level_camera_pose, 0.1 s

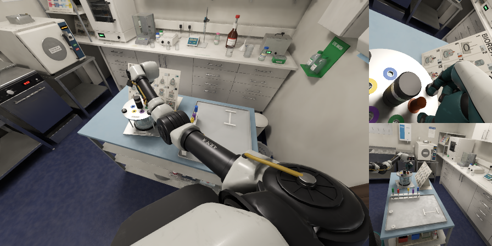R -244 471 603, -1 100 1, -73 -1 69, 19, tips 15 23 124, 15 71 125, 7 44 73, -10 40 66, -21 39 59. Base. Head -25 50. Camera 688, 0 77 64, 100 0 0
R439618401499600501427499569019t500500500i500500500m500500500r500500500l500500500 B500500500 E500500

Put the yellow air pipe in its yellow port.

R448614397501600502425500567020 E501500
